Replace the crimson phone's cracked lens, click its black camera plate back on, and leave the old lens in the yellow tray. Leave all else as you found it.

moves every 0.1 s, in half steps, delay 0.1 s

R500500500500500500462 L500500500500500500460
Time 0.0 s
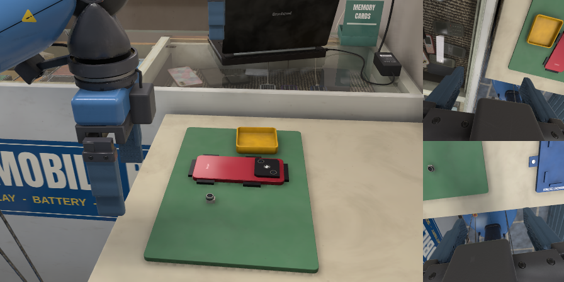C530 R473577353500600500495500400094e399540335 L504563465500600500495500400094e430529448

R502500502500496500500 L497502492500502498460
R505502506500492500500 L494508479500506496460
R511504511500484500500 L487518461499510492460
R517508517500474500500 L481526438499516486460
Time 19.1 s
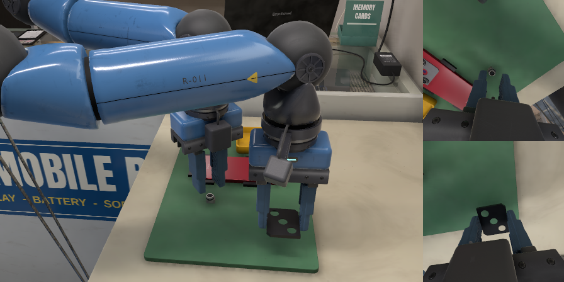C530 R524599360500600500599500488044e446536343 L499601385500600501411501454023e430535426

L501518504
L501522504498500499500
L501520502
L500514500
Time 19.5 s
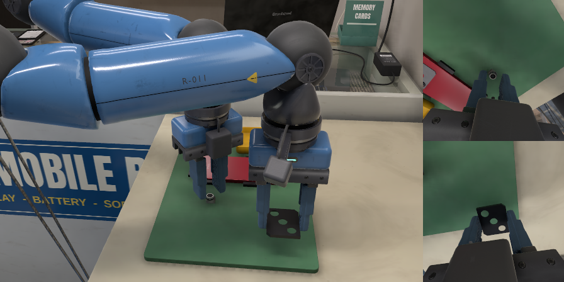C530 R524599360500600500599500488044e446536343 L499605386500600500411501454023e430535426

L500508500
L500504500
hold
hold
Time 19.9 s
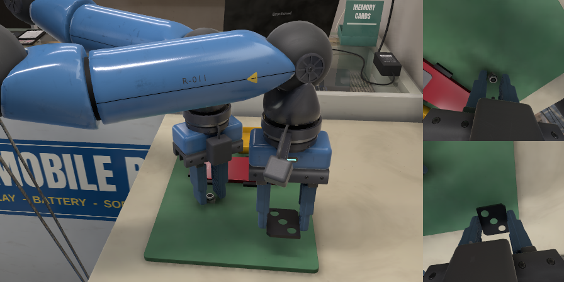C530 R524599360500600500599500488044e446536343 L499607386501600500411500454023e431535426

L500500500500500500483
hold
hold
hold
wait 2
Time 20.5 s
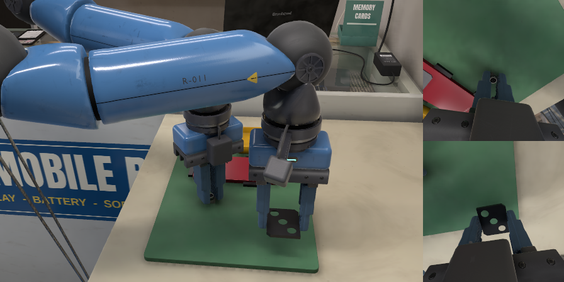C530 R524599360500600500599500488044e446536343 L499607386501600500411500454012e431535426

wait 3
L498496499
L500492500
L501484502
L509476506
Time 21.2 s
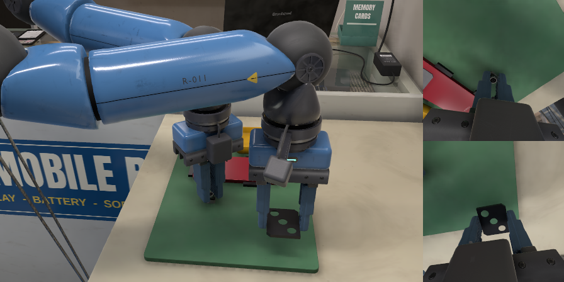C530 R524599360500600500599500488044e446536343 L499607386501600500411500454012e431535426

L524476521
L543480534
L560488547
L571494554
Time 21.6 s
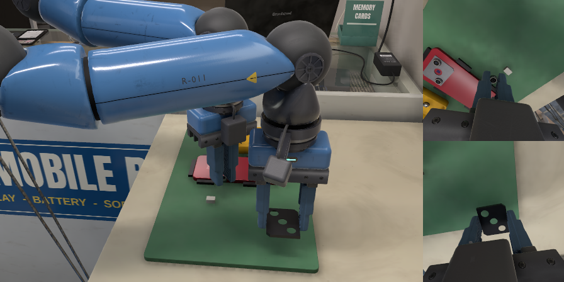C530 R524599360500600500599500488044e446536343 L506601391500600500411500454012e434534427

L572498556
L567498553
L550496540
L531496525
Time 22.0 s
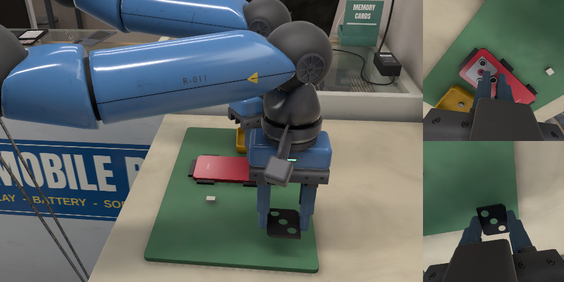C530 R524599360500600500599500488044e446536343 L521601403500600500411500454012e446529428

L513498512
hold
L500498500
hold
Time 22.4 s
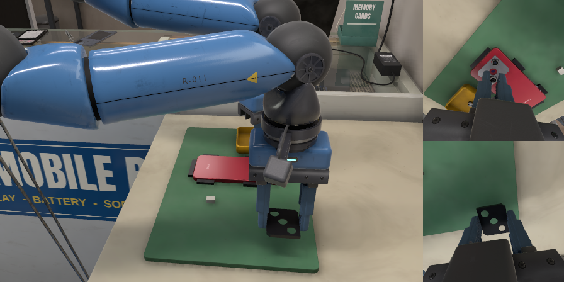C530 R524599360500600500599500488044e446536343 L524601405500600500411500454012e449527429

L500500500
L500506500
L500510500
L500514500
L500518500
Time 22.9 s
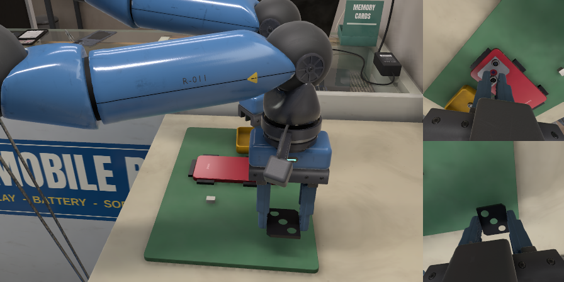C530 R524599360500600500599500488044e446536343 L524602405500600500411500454012e449526429

L500518500
L500514500
L500510500
L500506500
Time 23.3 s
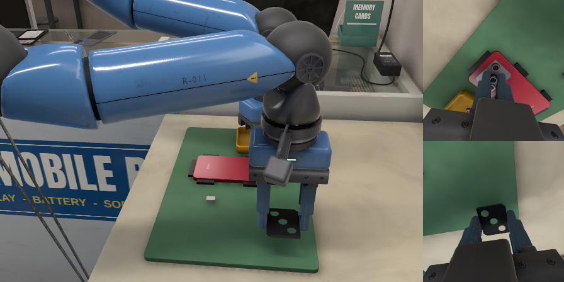C530 R524599360500600500599500488044e446536343 L524606405500600500411500454012e451525428

L498504499
L498502499
hold
L500502500500502500511
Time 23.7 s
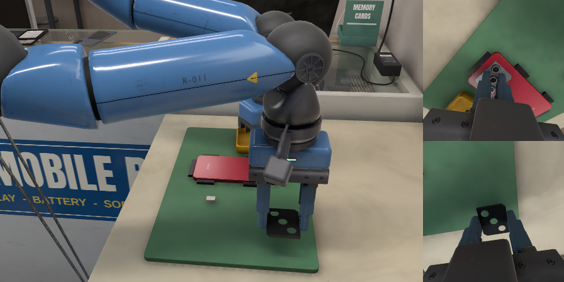C530 R524599360500600500599500488044e446536343 L524607405501600500411500454012e451525428

hold
L500500500500500500500
hold
hold
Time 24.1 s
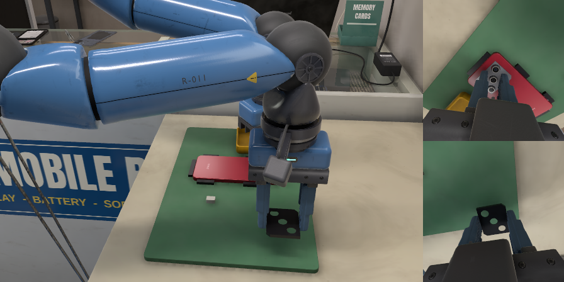C530 R524599360500600500599500488044e446536343 L524607405500600500411500455023e451525428

hold
R499498512 L500496500
R498498531 L499490502
R499498553 L498478508
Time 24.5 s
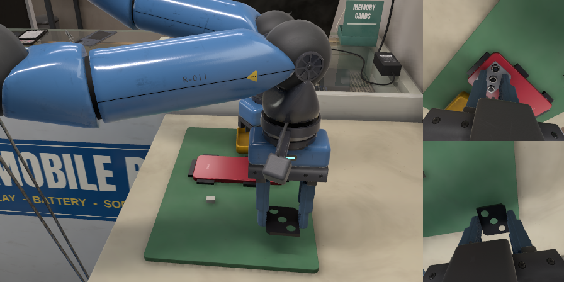C530 R524599362500600500599500488044e446536343 L524606405500600500411500455023e451525428

R500498572 L494468517500500500540
R499496584 L486466538500500500540
R498498588 L479470558500500500540
R500496589 L475474574500500500540
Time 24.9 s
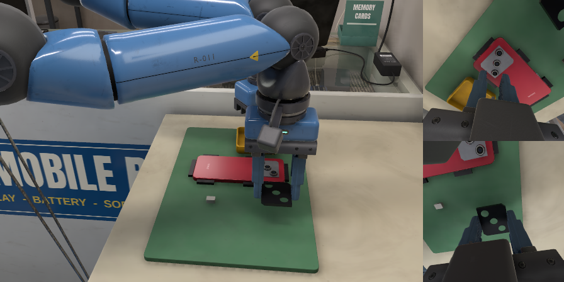C530 R524599378500600500599500488044e449534349 L522600411501600500411501455023e447528431

R498496588 L471476581499500502540
R499496584 L471476581499500502537
R503494577 L471478581
R504494557 L471478579
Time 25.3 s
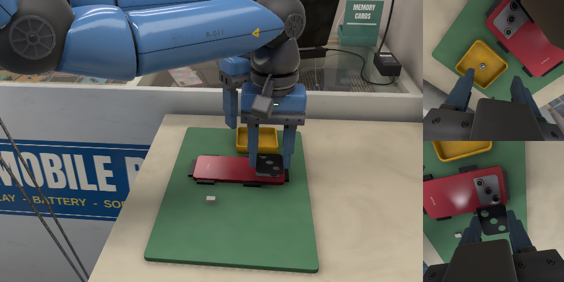C530 R524598398500600500599500488044e454530358 L516594429500600499411500455063e438534438

R503496536 L475480572502500501500
R502498517 L482484553
L487490534
L494496515
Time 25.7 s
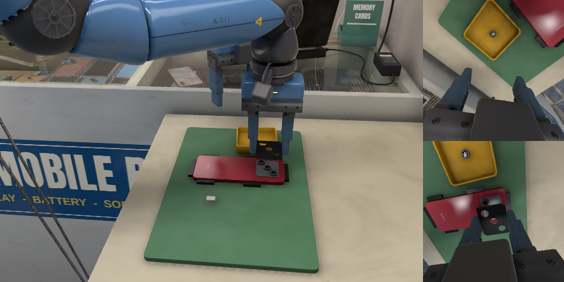C530 R524597405500600500599500488044e457527363 L512591442500600500411500455070e432536443

hold
hold
hold
R499508502
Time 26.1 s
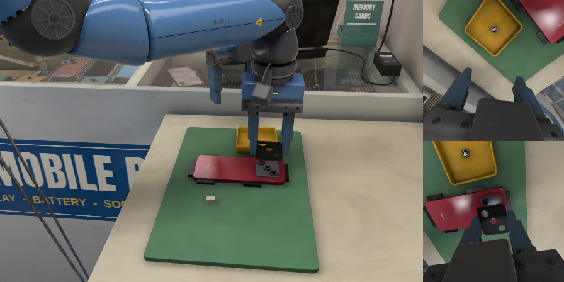C530 R524597404500600500599500488044e457527363 L511590444500600500411500455070e431537444

R499518502498500499500
R499528504
R499534504 L500498500
R499528504
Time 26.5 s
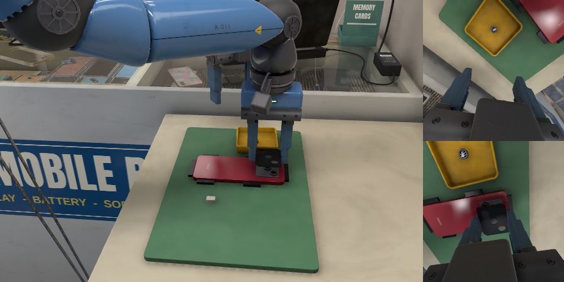C530 R524602405500600499599500488044e458526364 L511590444500600500411500455070e431537444

R499520502
R499512502
R498508499
R498508499
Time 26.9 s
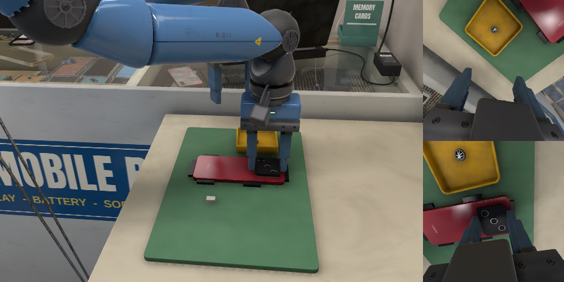C530 R524607405500600499599500488044e459525365 L511590444500600500411500455070e431537444

R499512498
R497518497
R497522495
R495524495
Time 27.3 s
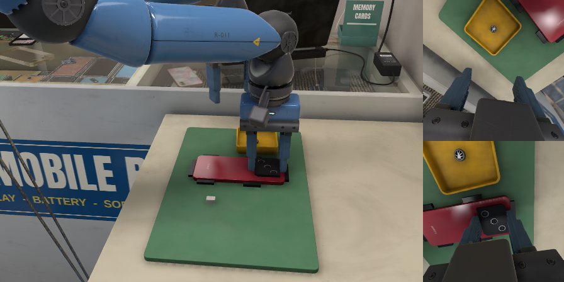C530 R524607405501600500599499488044e460524365 L510590444500600500411500455070e431536444

R495526495
hold
hold
R497520497
R497514497
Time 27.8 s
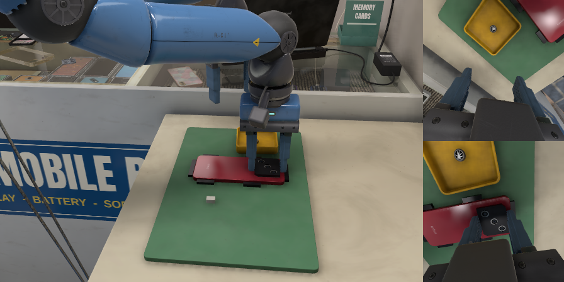C530 R524607405501600500599499488044e460524365 L510590444500600500411500455070e431536444

R499504498
R501496498
R501488498
R501484498
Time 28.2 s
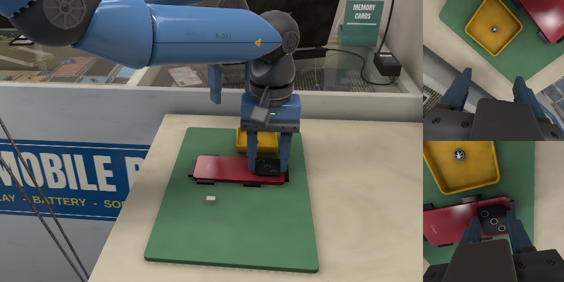C530 R524607405500600500599500488044e459525365 L511590444500600500411500455070e431537444

hold
R498502499
R499510502
R499512502
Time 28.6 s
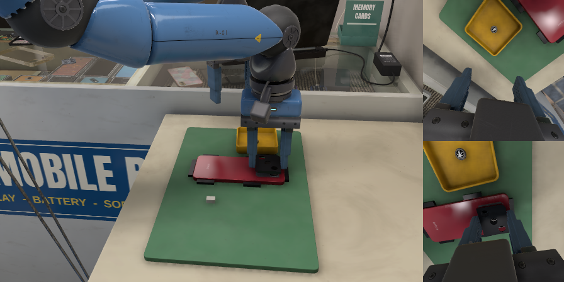C530 R524605405500600500599500488044e459525364 L511590444500600500411500455070e431537444

R500510500
R498510499
R497514497
R495520495
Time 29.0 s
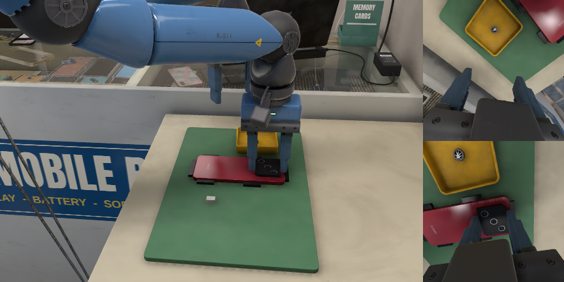C530 R524607405500600500599500488044e460524365 L511590444500600500411500455070e431536444

R495522495
R495524495
hold
hold
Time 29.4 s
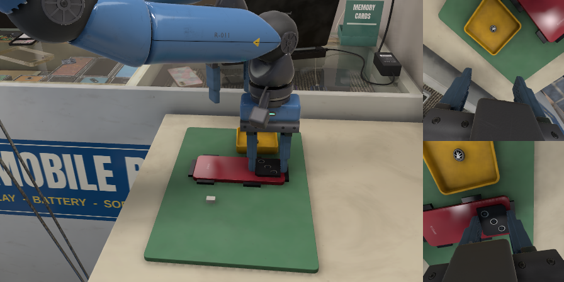C530 R524607405501600500599499488044e460524365 L510590444500600500411500455070e431536444

R495518497
R497512497
R499504498
R499494498
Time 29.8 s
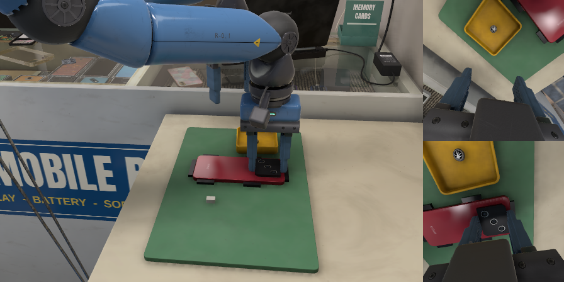C530 R524607405501600500599499488044e460524365 L511590444500600500411500455070e431537444

R499488498
R501486498
hold
R498502501
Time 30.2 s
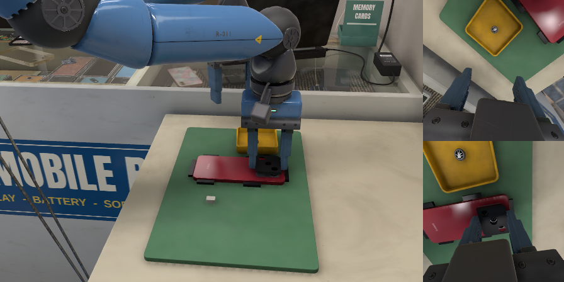C530 R524605405500600500599500488044e459525364 L511590444500600500411500455070e431537444

R499508502
R499512502
R500512500
R498510499
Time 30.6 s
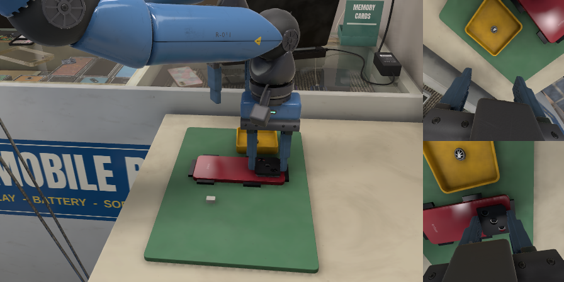C530 R524607405500600499599500488044e459525365 L511590444500600500411500455070e431537444

R497514497
R495520497
R495524495
hold
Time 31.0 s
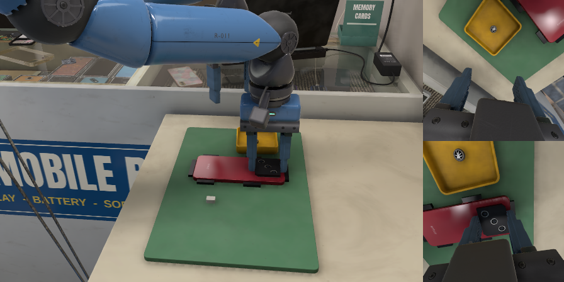C530 R524607405501600500599499488044e460524365 L510590444500600500411500455070e431536444

R495524495
hold
hold
R497518497
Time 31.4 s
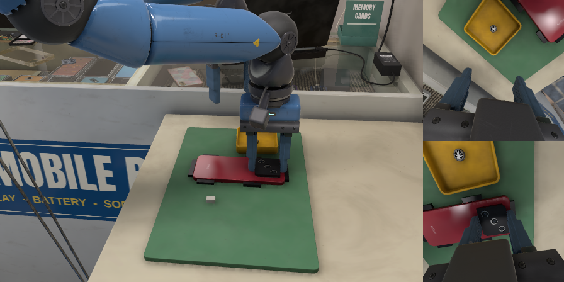C530 R524607405501600500599499488044e460524365 L510590444500600500411500455070e431536444

R499512498
R499510498
R501510498
hold
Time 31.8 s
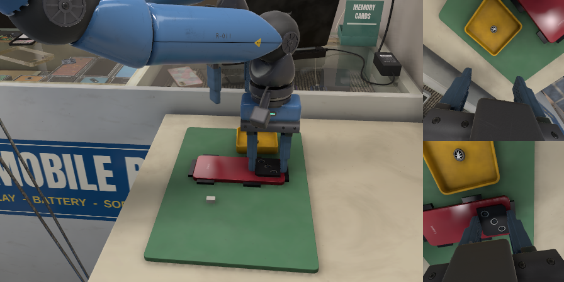C530 R524607405500600500599500488044e460524365 L511590444500600500411500455070e431537444

R501510498
R502510499
hold
R501512498
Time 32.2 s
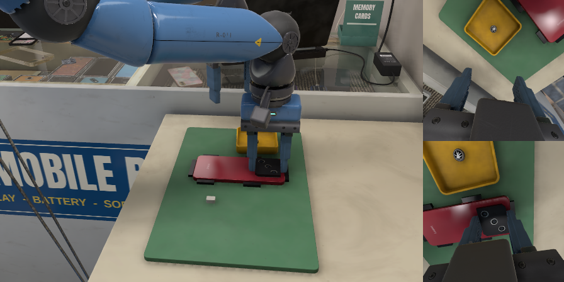C530 R524607405500600500599500488044e460524365 L511590444500600500411500455070e431537444

R499514498
R497520497
R495524495
hold
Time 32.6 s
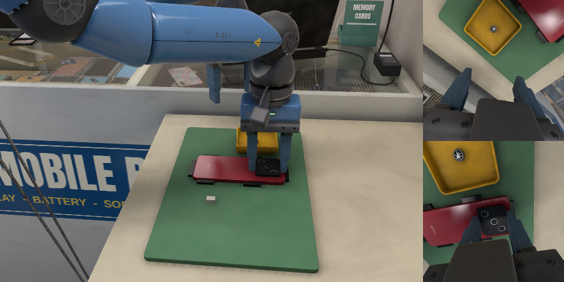C530 R524607405501600500599499488044e460524365 L511590444500600500411500455070e431536444

R495524495
hold
hold
R495516497
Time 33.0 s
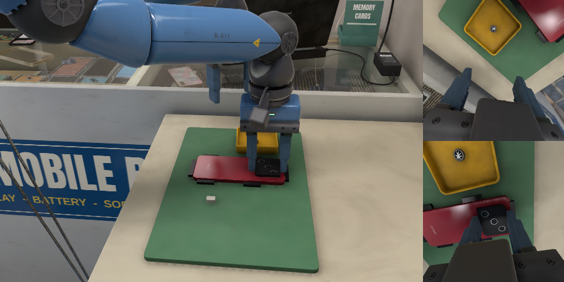C530 R524607405501600500599499488044e460524365 L510590444500600500411500455070e431536444

R497510497
R496506499
R496504499
R494504498
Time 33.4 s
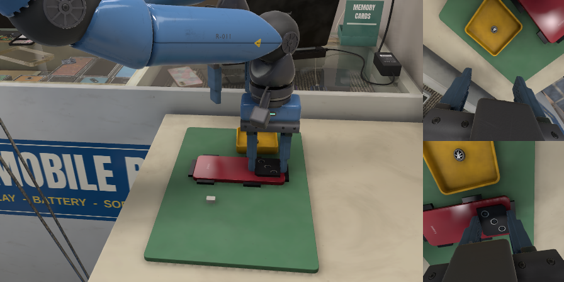C530 R524607405500600500599500488044e459525365 L511590444500600500411500455070e431537444

hold
hold
R496500499
R498496499
R500492500
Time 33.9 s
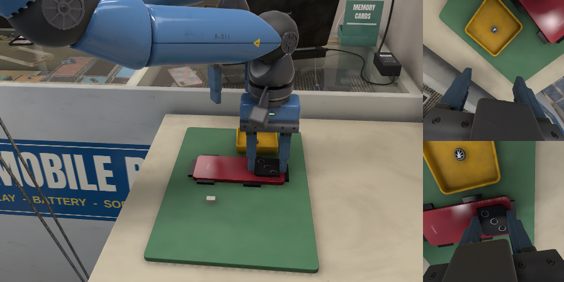C530 R524607405500600500599500488044e459525365 L511590444500600500411500455070e431537444

R502488501
R501490498
R501494498
R500502500
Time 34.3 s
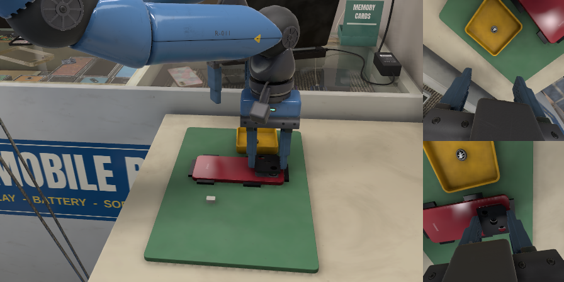C530 R524605405500600500599500488044e459525364 L511590444500600500411500455070e431537444

R500510500
R499512502
R500510500
R500508500
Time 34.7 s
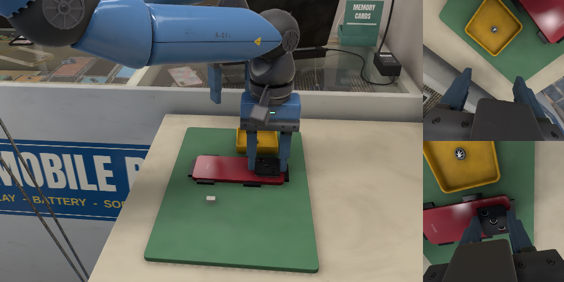C530 R524607405500600500599500488044e459525365 L511590444500600500411500455070e431537444

R499510498
R497516497
R497520497
R497522495
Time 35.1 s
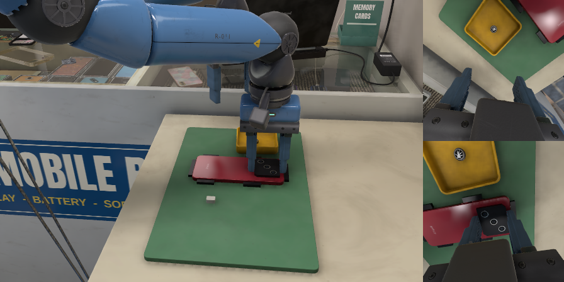C530 R524607405501600500599500488044e460524365 L511590444500600500411500455070e431536444

hold
hold
hold
R497514497
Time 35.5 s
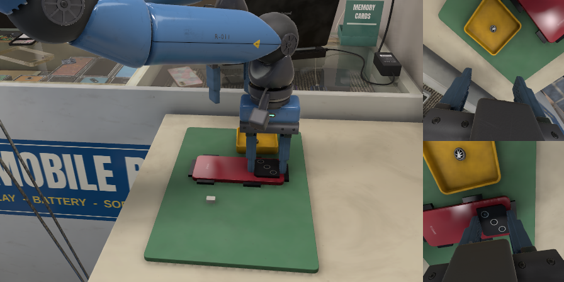C530 R524607405501600500599500488044e460524365 L510590444500600500411500455070e431536444

R499506498
R501498498
R500492500
R500490500
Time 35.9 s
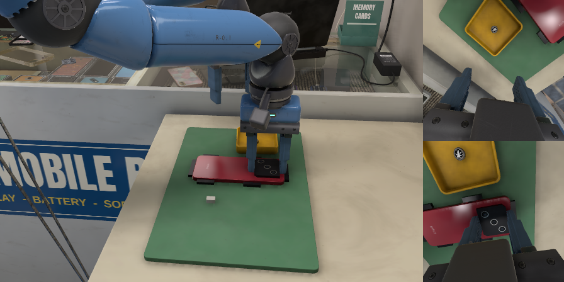C530 R524607405500600500599500488044e459525365 L511590444500600500411500455070e431537444

hold
hold
hold
hold
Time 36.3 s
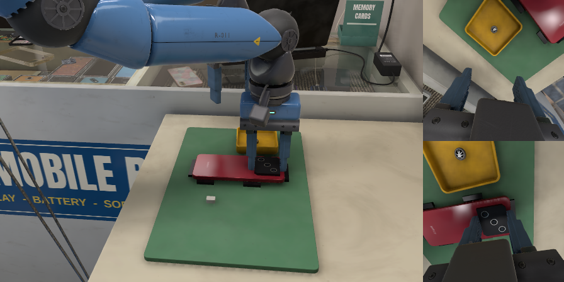C530 R524606405501600500599499488044e459525365 L511590444500600500411500455070e431537444

R500502500
R500504500
hold
R500502500500500500512
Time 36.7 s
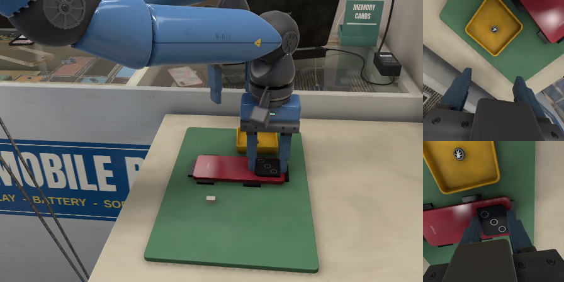C530 R524607405500600499599500488044e459525365 L511590444500600500411500455070e431537444

hold
hold
hold
hold
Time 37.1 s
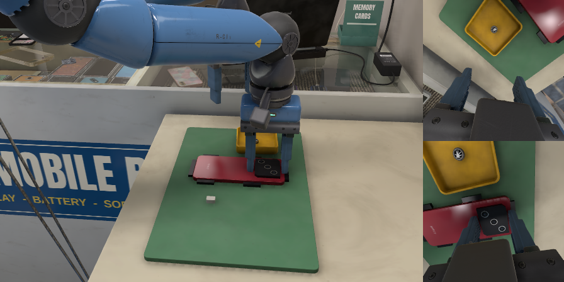C530 R524607405500600500599500488055e460524365 L511590444500600500411500455070e431536444

hold
R498498499
R499492498
R498482493500500500514
R497462479
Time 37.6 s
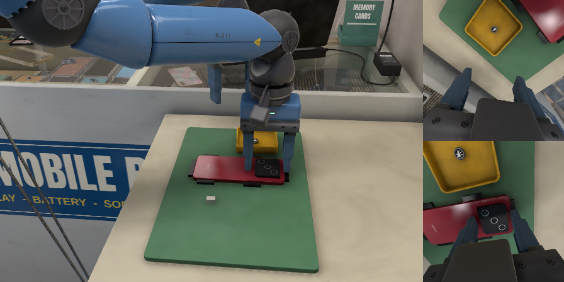C530 R524606405500600500599500488056e459525365 L511590444500600500411500455070e431536444

R496446466
R496436453
R493434447
R495450457
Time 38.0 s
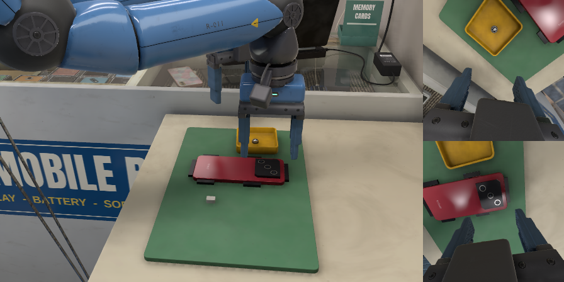C530 R523594397501600500599499488070e454529359 L511590444500600500411500455070e431536444

R496468474
R497484487
hold
hold
